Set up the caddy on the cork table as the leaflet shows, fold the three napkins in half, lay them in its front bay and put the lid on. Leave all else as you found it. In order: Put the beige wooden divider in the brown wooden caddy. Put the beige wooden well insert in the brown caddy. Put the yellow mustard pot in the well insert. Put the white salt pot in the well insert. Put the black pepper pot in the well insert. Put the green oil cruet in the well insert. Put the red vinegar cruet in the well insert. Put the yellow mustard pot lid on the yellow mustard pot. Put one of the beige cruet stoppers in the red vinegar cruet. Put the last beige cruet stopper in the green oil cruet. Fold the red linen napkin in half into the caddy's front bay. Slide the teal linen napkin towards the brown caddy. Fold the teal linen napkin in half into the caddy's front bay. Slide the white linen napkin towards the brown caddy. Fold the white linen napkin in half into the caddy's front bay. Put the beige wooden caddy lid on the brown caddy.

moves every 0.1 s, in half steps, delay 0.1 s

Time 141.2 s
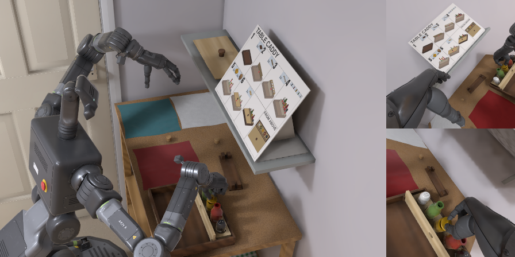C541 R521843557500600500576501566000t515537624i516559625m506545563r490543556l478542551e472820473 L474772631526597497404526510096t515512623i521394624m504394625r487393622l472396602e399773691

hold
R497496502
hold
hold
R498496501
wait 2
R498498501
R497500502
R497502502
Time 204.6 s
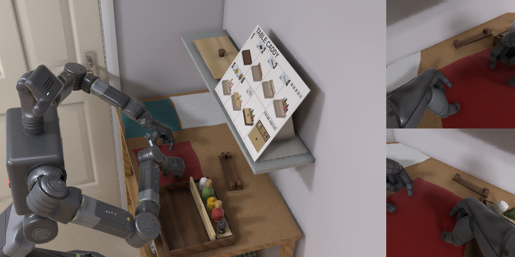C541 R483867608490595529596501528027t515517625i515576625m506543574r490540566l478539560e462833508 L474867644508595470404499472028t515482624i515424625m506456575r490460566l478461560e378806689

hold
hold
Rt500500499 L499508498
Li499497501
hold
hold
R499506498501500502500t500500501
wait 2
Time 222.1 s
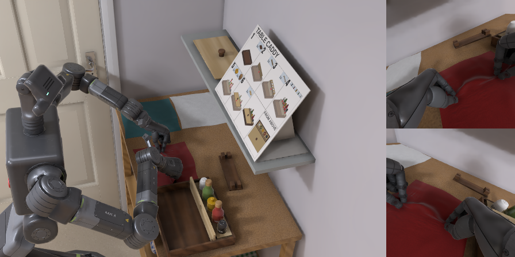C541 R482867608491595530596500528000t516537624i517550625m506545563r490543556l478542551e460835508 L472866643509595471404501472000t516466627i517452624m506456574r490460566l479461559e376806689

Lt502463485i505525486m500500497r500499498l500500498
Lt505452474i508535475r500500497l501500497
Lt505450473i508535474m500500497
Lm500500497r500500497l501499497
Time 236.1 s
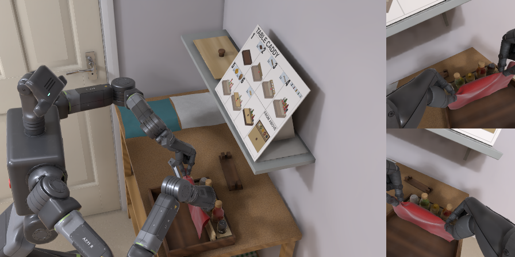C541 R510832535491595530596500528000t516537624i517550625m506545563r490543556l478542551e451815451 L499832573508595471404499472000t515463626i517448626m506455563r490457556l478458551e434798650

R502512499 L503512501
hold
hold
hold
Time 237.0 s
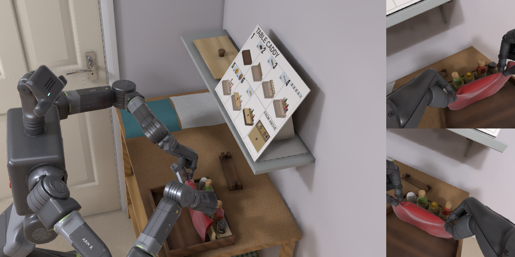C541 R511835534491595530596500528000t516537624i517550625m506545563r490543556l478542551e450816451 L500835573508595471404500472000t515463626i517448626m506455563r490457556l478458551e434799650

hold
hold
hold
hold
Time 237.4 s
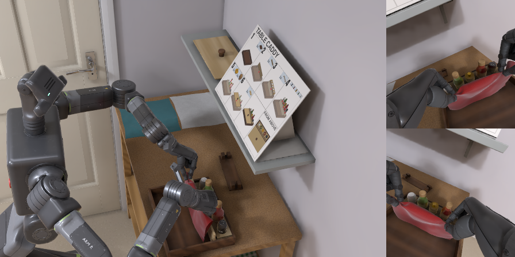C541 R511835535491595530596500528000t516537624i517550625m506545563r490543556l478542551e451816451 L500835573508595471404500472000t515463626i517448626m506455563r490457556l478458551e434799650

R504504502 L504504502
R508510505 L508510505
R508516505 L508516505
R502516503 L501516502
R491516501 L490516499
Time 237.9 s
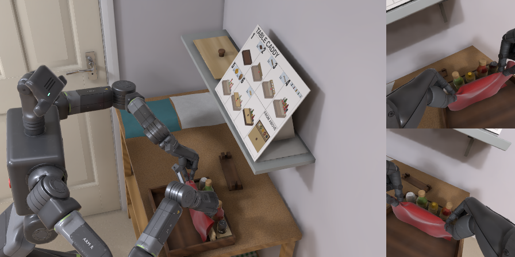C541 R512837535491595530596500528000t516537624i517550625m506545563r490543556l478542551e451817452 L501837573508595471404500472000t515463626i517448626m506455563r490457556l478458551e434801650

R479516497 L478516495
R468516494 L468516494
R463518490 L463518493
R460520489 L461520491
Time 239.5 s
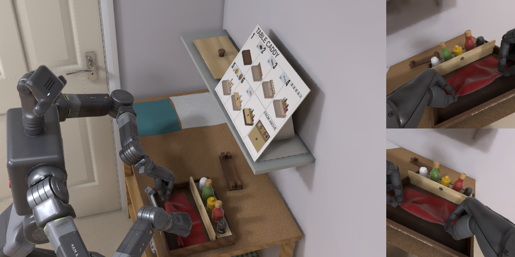C541 R489858528491595530596500528000t516537624i517550625m506545563r490543556l478542551e432817437 L478858566509595471404500472000t515463626i517448626m506455563r490457556l478458551e429814651

R487518498 L486520497
R492510498 L490510499
R496502500 L496502500
hold
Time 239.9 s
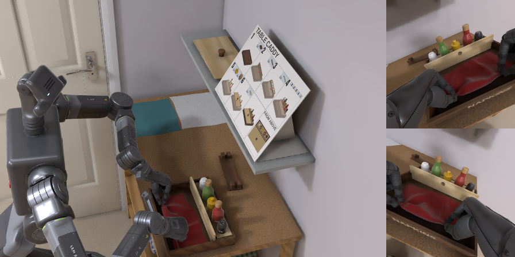C541 R487861528491595530596500528000t516537624i517550625m506545563r490543556l478542551e431817436 L475861566509595471404500472000t515463626i517448626m506455563r490457556l478458551e429816650

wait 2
Rt501517494i503482492m500500501 Lt500488496i501508497m500501501r500500501l500500501
R501498502t500507497i501494497m500499505r500499502l500500502 L499498503t500496497i500500499m500501505r500501504
Rt499497500i499508500m500499509r500499505l501498504 Lt500504498i499491500m500500507r501503505l500501504
Rt499493501i498513500m500501508r500498506l501498507 Lt500506499i498487501m500499507r500501504l501502506
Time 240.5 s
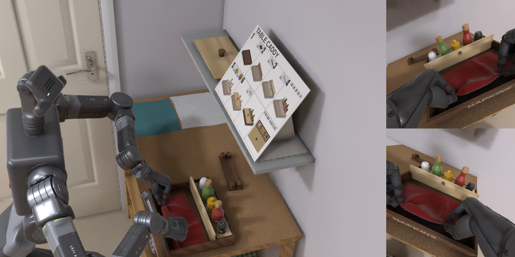C541 R487861528491595530596500528000t516537624i517551625m506544566r490543557l478542552e431817436 L476862566508595471404500472000t515464625i517449625m506456566r490458559l478458552e429816650

Rt499491501i498514500m500500506r500499504l501498506 Lt500507500i499487499m500500506r500500503
Rt500495500i499508500 Li499493499m500500502r500500502l501501503
Rt500499500r500500502 Lt500501500i500498500m500501501r500500502l500501502
Rm500500501r500500502l500500501 Lm500501501r500500502
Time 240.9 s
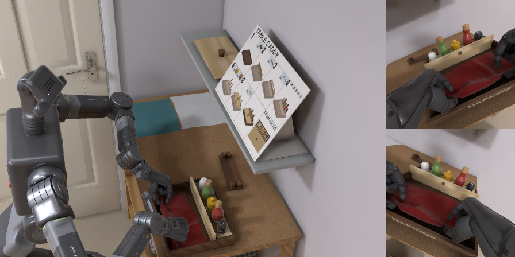C541 R487861528491595530596500528009t515530624i515564625m507544574r490541563l479539559e431817436 L476862566508595471404500472009t515470625i515436625m506455573r490459563l479461558e429816651

Rr500500502 Lr500500502
Lr500500502
Ri500499500r500499501
Rr500499501
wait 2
R498494501 L498494501
R497490502 L498490501
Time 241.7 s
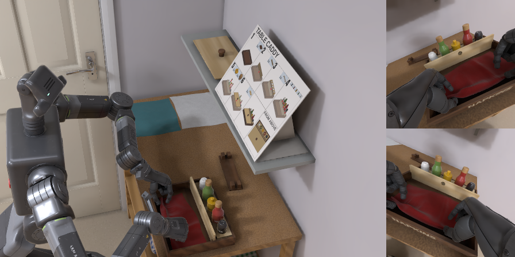C541 R487861528491595530596500528008t515530624i515563625m507544574r490540566l478539559e431817436 L476862566508595471404500472008t515470624i515436626m506456574r490459566l478461559e429816651

R496486500 L497486499
R494482499 L494482499
R493476500 L493476500
R491470501 L491470501
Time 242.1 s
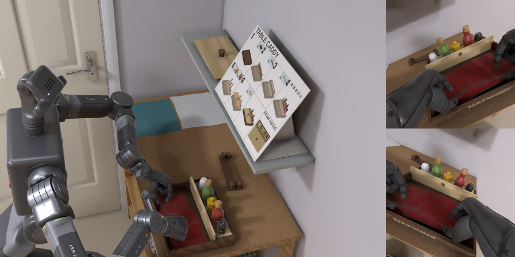C541 R487859528491595530596500528008t515530624i515563625m507544574r490540566l478539559e431815436 L475859566508595471404500472008t515470624i515436626m506456574r490459566l478461559e429814651

R491466501 L491468501
R493462500 L493464500
R494458501e507478496 L496458500
R498456504 L498456504
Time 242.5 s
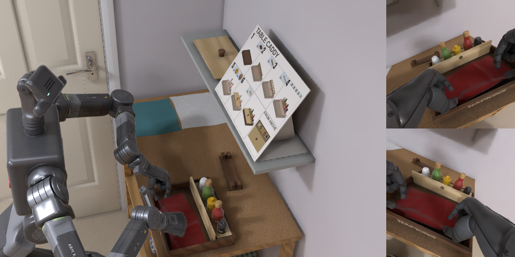C541 R485854528491595530596500528008t515530624i515563625m507544574r490540566l478539559e432813435 L474854566509595471404500472008t515470624i515436626m506456574r490459566l478461559e430812651

R499456510 L498458508
R500462514 L500460514
R500470514 L500470514
hold
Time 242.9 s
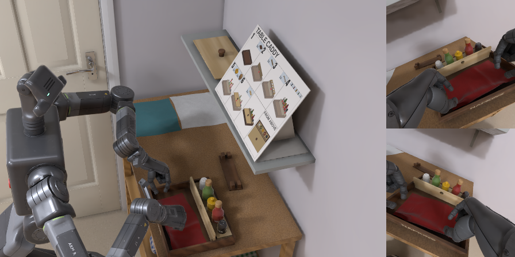C541 R485846529491595530596500528008t515530624i515563625m507544574r490540566l478539559e434812436 L474846567508595471404500472008t515470624i515436626m506456574r490459566l478461559e431808652

R499494503
L500498500
hold
L498498504
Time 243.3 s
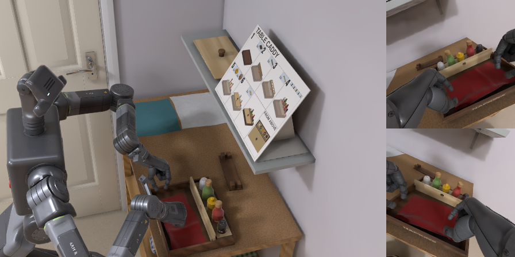C541 R486844530491595530596500528008t515530624i515563625m507544574r490540566l478539559e435812436 L474844568508595471404500472008t515470624i515436626m506456574r490459566l478461559e431806653

L495496522501500502500
L494494544504500502500
L493490568504502502500
L489490585505502504500
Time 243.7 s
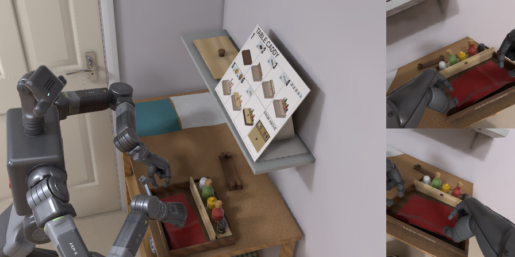C541 R486844529491595530596500528008t515530624i515563625m507544574r490540566l478539559e435812436 L474844573507596472404499472008t515470624i515436626m506456574r490459566l478461559e427805658

L491490595508500505500
L489490596508500505500
L488492595508500505500
L488492595508500505500
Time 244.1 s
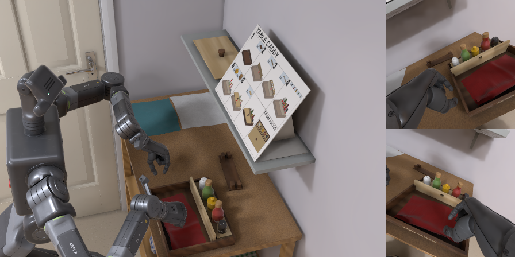C541 R486844530491595530596500528008t515530624i515563625m507544574r490540566l478539559e435812436 L472842591504597476404498472008t515470624i515436626m506456574r490459566l478461559e416801671

L488498595508500505500
L485504594509500506500
L484510592509500506500
L484512592509502506500
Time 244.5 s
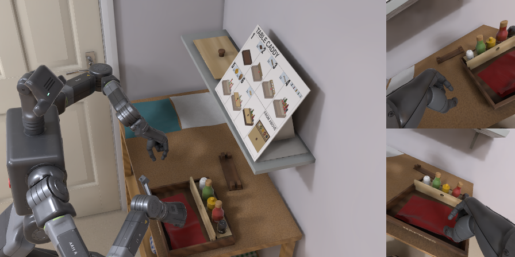C541 R486844530491595530596500528008t515530624i515563625m507544574r490540566l478539559e435812436 L469842609501598481404495472008t515470624i515436626m506456574r490459566l478461559e403798681

L483514593509502506500
L483516593509500506500
L483514593510500505500
L484514592510500505500
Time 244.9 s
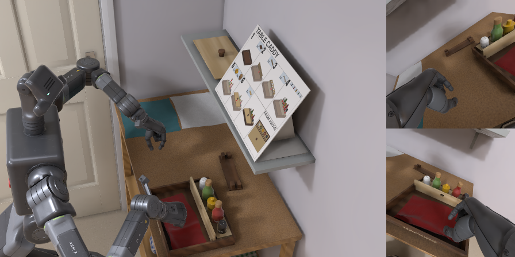C541 R486844530491595530596500528008t515530624i515563625m507544574r490540566l478539559e435812436 L466845627496599487404493472008t515470624i515436626m506456574r490459566l478461559e389796687

L485514594511502507500
L484516592509502506500
L484514592509500506500
L483514590509500506500
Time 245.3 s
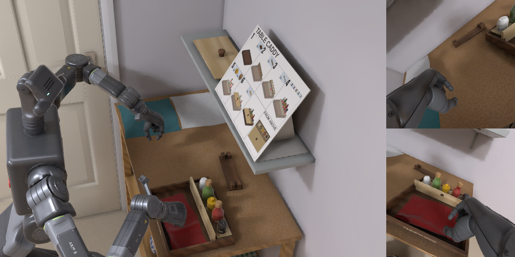C541 R486844530491595530596500528008t515530624i515563625m507544574r490540566l478539559e435812436 L463849646492599494404491473008t515470624i515436626m506456574r490459566l478461559e378795690

L483514590510500505500
L483520590510500505500
L486528584509500506500
R500498500 L487538574509502506500
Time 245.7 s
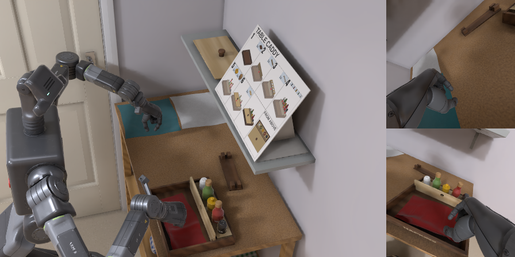C541 R485844530491595530596500528008t515530624i515563625m507544574r490540566l478539559e435812436 L459852663488599500405488472008t515470624i515436626m506456574r490459566l478461559e370794692

L489550558508502505500
R500498500 L491554543505500504500
L492548526504500502500
L497534514
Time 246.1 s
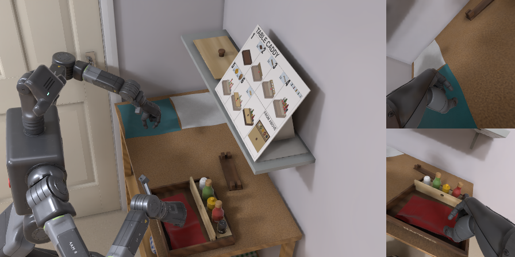C541 R486844530491595530596500528008t515530624i515563625m507544574r490540566l478539559e435812436 L457862675484599504405486472008t515470624i515436626m506456574r490459566l478461559e368796692

L498518504
L500506500500500500500
hold
hold
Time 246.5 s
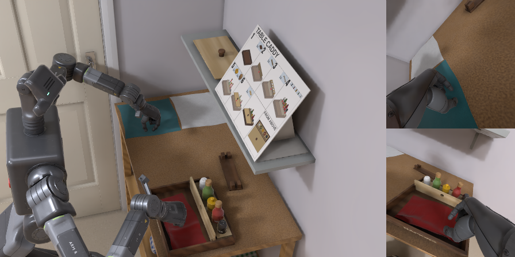C541 R485844530491595530596500528008t515530624i515563625m507544574r490540566l478539559e435812436 L457866676484599504405486473008t515470624i515436626m506456574r490459566l478461559e368796691

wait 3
L502498499
hold
L502498499
hold
hold
L500500500
L499504498
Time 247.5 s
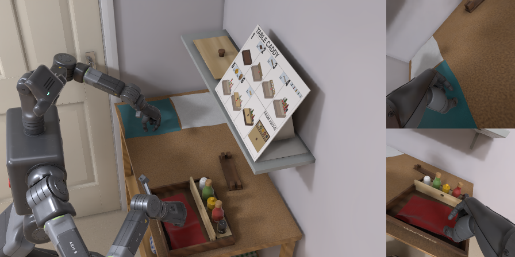C541 R485844530491595530596500528008t515530624i515563625m507544574r490540566l478539559e435812436 L457866676484599504405486473008t515470624i515436626m506456574r490459566l478461559e368796691

L499506498
L499506498
hold
L497504499
L498502497
L499502494
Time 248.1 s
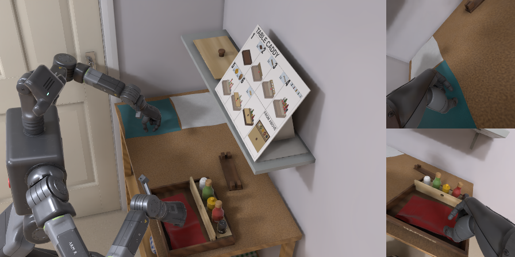C541 R485844530491595530596500528008t515530624i515563625m507544574r490540566l478539559e435812436 L457866676485599505405487473008t515470624i515437625m506456574r490459566l478461559e368797691

L502504487i499499500
L503504479
L507502470
L509502461i500498500
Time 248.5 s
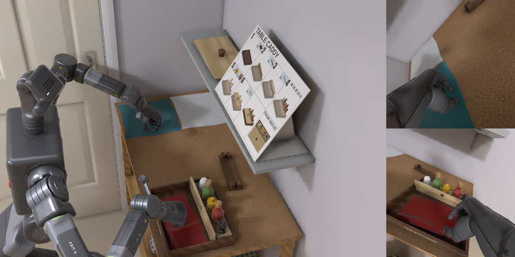C541 R485844530491595530596500528008t515530624i515563625m507544574r490540566l478539559e435812436 L458866674485599505405487472008t515470624i515437625m506456574r490459566l478461559e370797691

L512502455
L512502450
L512502448
L514502447
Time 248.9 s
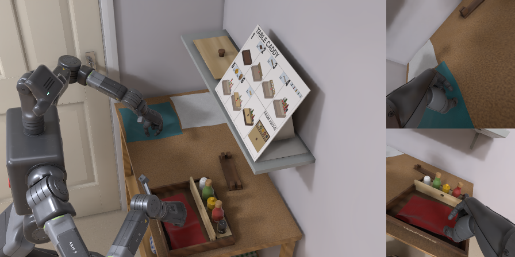C541 R485844530491595530596500528008t515530624i515563625m507544574r490540566l478539559e435812436 L460866666485599505405486472008t515470624i515437625m506456574r490459566l478461559e375799690

L512502455
Li499498501
L501502490
hold
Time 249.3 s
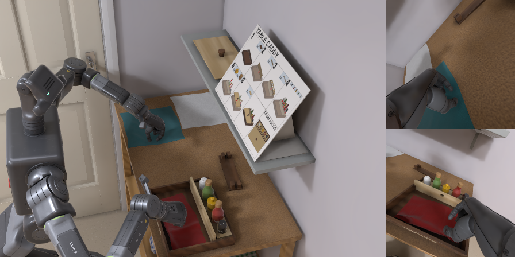C541 R485844530491595530596500528008t515530624i515563625m507544574r490540566l478539559e435812436 L462866659484599505405486472008t515470624i515437625m506456574r490459566l478461559e379800690

Li499497501
hold
L501504490
L504504483
L506504472
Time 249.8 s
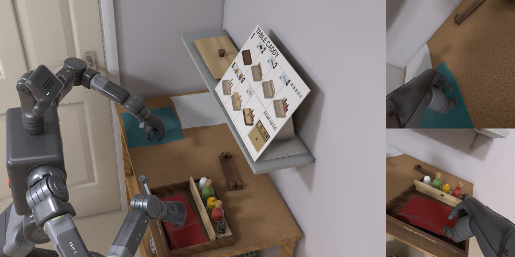C541 R485844530491595530596500528008t515530624i515563625m507544574r490540566l478539559e435812436 L462866658485599505405487472008t515470624i515437626m506456574r490459566l478461559e379800689

L508504464i500497500
L510504456
L512504450
L513502445
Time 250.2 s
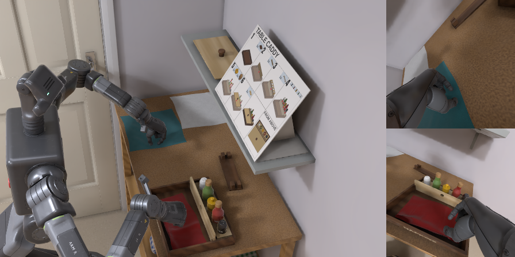C541 R485844530491595530596500528008t515530624i515563625m507544574r490540566l478539559e435812436 L464866651485599505405487472009t515470624i515436625m506456574r490459566l478461559e384802688

L513504445
L513504445
L512504448
L513504445
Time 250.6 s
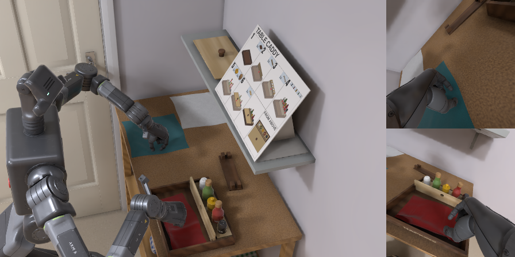C541 R485844530491595530596500528008t515530624i515563625m507544574r490540566l478539559e435812436 L467866643485599505405487472009t515470624i515436625m506456574r490459566l478461559e390804686

L513504445
L513504445
L513504445
L513504445i500498501
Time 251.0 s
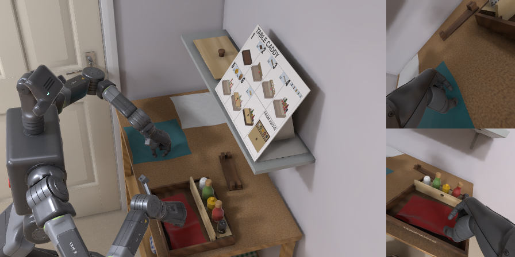C541 R485844530491595530596500528008t515530624i515563625m507544574r490540566l478539559e435812436 L470866632485599505405487472009t515470624i515436625m506456574r490459566l478461559e400807681

L513504445
L513504445
L511504446
L513504445i500498500
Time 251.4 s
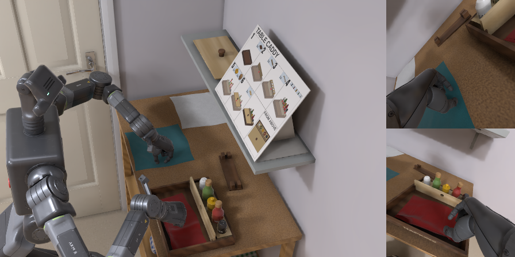C541 R485844530491595530596500528008t515530624i515563625m507544574r490540566l478539559e435812436 L473866622485599505405487472009t515470624i515436626m506456574r490459566l478461559e407809676

L514504447
L517504447i500499500
L515502448
L516502450
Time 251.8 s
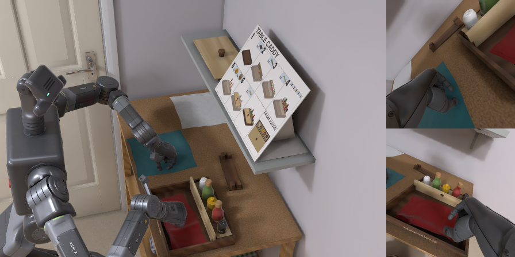C541 R486844530491595530596500528008t515530624i515563625m507544574r490540566l478539559e435812436 L476866613484599505405486472008t515470624i515437625m506456574r490459566l478461559e415811669

L515504453
L514504458
L510504463
L507502470i499497501
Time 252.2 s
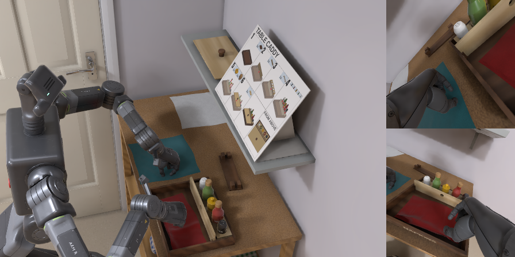C541 R486844530491595530596500528008t515530624i515563625m507544574r490540566l478539559e435812436 L479866605484599505405486472008t515470624i515437625m506456574r490459566l478461559e421812663

L505504478
L502504487
L500504493
hold
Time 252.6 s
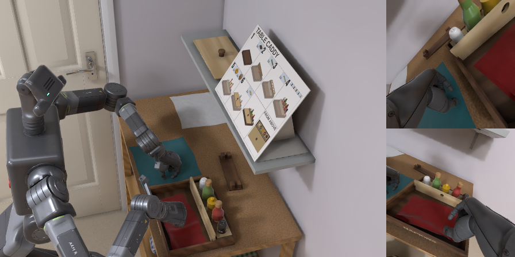C541 R486844530491595530596500528008t515530624i515563625m507544574r490540566l478539559e435812436 L480866602485599505405486472008t515470624i515437625m506456574r490459566l478461559e422812661

hold
Li500497501
R498498504t500494500i500506500 L498498497t500506500i499491501
R499498510t500488500i500512500 L496486498t500511500i500483501
R498500523t500483500i500517500 L496476505t500516500i500476500
R497498537t500482500i500518500 L494470518496500498500t500517500i500479499
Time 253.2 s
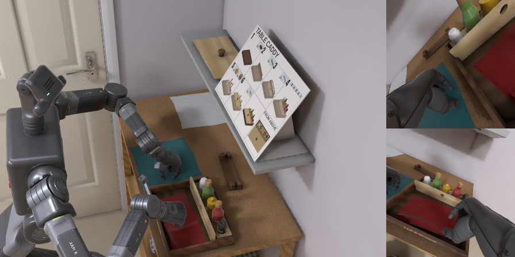C541 R485844530491595530596500528016t515525624i516569625m507544574r490540566l478539559e436812437 L480865602484599504405486472017t515475625i515430626m506456574r490459566l478461559e423811661

R492498555t500482500i500517500 L490470532492500495500t500518500i500486499
R489498570t500488500 L485474547489498493500i500494500
R489498585 L479478560486498492500
R489498596498500501500 L475484570485498491500
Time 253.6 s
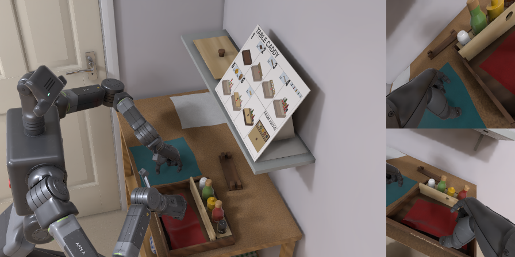C541 R484844541491595530596500528049t515503625i515591625m507544574r490540566l478539559e445822449 L478860608488599499405488473050t515496625i515408626m506456574r490459566l478461559e415809670

R487498604 L475490577482498490500
R487500612 L473494582482498490500
R486502614e551528617 L473498585481498488500
R485504615 L471498586481500488500
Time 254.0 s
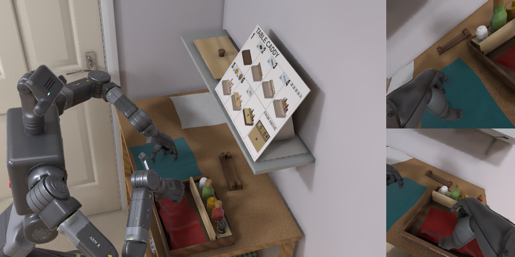C541 R482844562490595530596501528051t515502625i515592625m507544574r490540566l478539559e456831471 L474858622494599488404491472051t515498625i515408626m506456574r490459566l478461559e397807682

R487504612 L471500582481500488500
R486508607500500500500 L472502576484498489500
R489510603 L477504566485498491500
R488516599 L483506555488498491500
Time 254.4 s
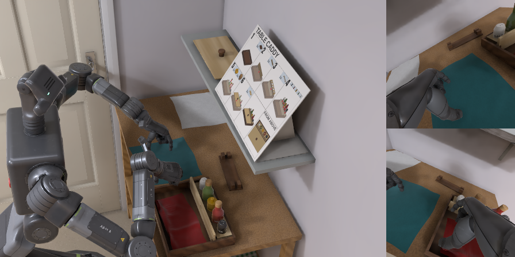C541 R480845581490595529596501528051t515502625i515592625m507544574r490540566l478539559e460833488 L469859636501597477404495473051t515498625i515408626m506456574r490459566l478461559e382804688

R490520591500500500500e505504584 L485508544490498495500
R490528579e499504571 L487510532492498495500
R492534566 L492510517
R492540552 L495512508499500498500
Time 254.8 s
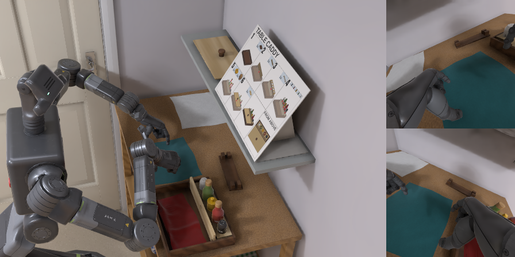C541 R478851601490595528596502528051t515502625i515592625m507544574r490540566l478539559e460835508 L466860646506595470404498472051t515498625i515408626m506456574r490459566l478461559e370802691

R494542536 L497514499
R497544521 L499514498
R498542513 L500514496
R500538504 L500514496
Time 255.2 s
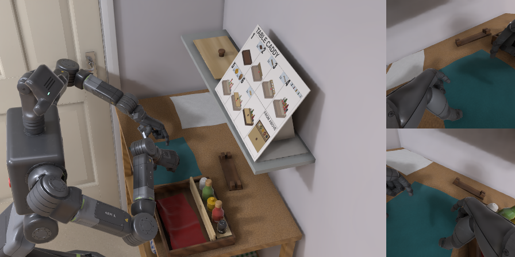C541 R477859608490595528596502528051t515502625i515592625m507544574r490540566l478539559e458838512 L466864647507595470404498472051t515498625i515408626m506456574r490459566l478461559e370803690

R497532499 L498512497
R498524497 L499510498
R498514497 L499506498
hold
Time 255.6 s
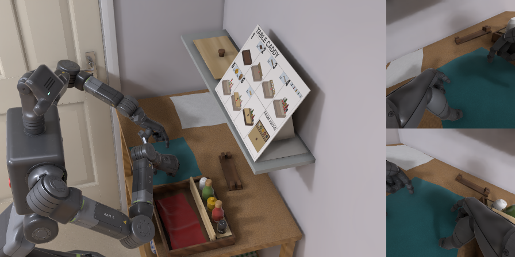C541 R477865609490595529596502528051t515502625i515592625m507544574r490540566l478539559e456840511 L466866647507595470404498472051t515498625i515408626m506456574r490459566l478461559e370804690

L499498498
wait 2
Li500501499
R501498497
R501498494
Li500499500
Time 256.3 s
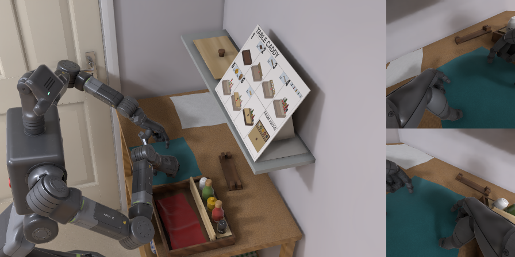C541 R477866609490595529596502528051t515502625i515592625m507544574r490540566l478539559e456840511 L466867647507595470404498472050t515498625i515409625m506456574r490459566l478461559e370804690

hold
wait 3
R499504498 L499500498
R497508499 L498502497501500497500
R497508499 L500504496
